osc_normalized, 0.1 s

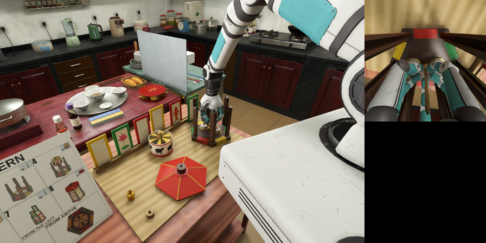R 661 -58 89, 0 0 -100, 96 -29 0, 22, tips 0 -20 145, 17 -6 145, 11 16 145, -11 15 145, -18 -6 145. Base. Camera -47 360 642, 77 -29 -56, -38 -93 -3

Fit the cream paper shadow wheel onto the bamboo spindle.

[0.002, 0.003, -0.003, 0.000, 0.000, 0.000, 0.86, 0.000, 0.035, -0.017, -0.052, 0.017, -0.030, -0.033, -0.043, -0.031, 0.033, -0.043, -0.030, 0.052, 0.017, -0.030, 0.000, 0.000, 0.000]
